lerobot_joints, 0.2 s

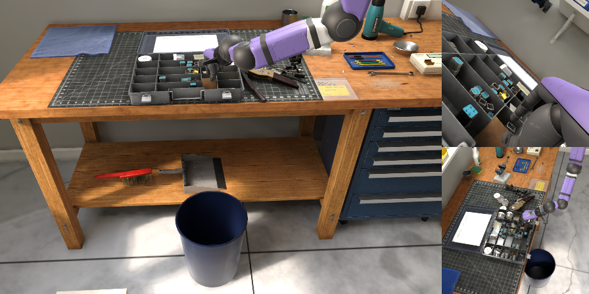R joints 7 0 76 57 -30 16, 361 -257 973, 9 -26 -96, 28 -92 28, 4, tips 15 32 122, 16 64 122, 6 37 87, -9 32 78, -18 32 71. Torso joints 577. Camera 376 884 1594, -4 -77 -64, -100 5 0
{"j1.pos": 7.0, "j2.pos": -0.5, "j3.pos": 75.7, "j4.pos": 57.2, "j5.pos": -29.8, "j6.pos": 16.0, "grip.pos": 4, "thumb_x.pos": 14.8, "thumb_y.pos": 31.6, "thumb_z.pos": 121.6, "index_x.pos": 15.5, "index_y.pos": 63.7, "index_z.pos": 122.4, "middle_x.pos": 6.2, "middle_y.pos": 36.7, "middle_z.pos": 87.1, "ring_x.pos": -8.5, "ring_y.pos": 31.8, "ring_z.pos": 78.4, "little_x.pos": -18.3, "little_y.pos": 31.9, "little_z.pos": 70.6, "t1.pos": 577.4}

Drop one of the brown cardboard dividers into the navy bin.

{"j1.pos": 7.1, "j2.pos": 0.2, "j3.pos": 72.2, "j4.pos": 55.7, "j5.pos": -28.2, "j6.pos": 18.6, "grip.pos": 4, "thumb_x.pos": 14.7, "thumb_y.pos": 32.0, "thumb_z.pos": 121.6, "index_x.pos": 15.0, "index_y.pos": 63.9, "index_z.pos": 122.4, "middle_x.pos": 6.2, "middle_y.pos": 36.7, "middle_z.pos": 87.2, "ring_x.pos": -8.6, "ring_y.pos": 31.8, "ring_z.pos": 78.1, "little_x.pos": -18.0, "little_y.pos": 32.1, "little_z.pos": 71.1, "t1.pos": 577.4}
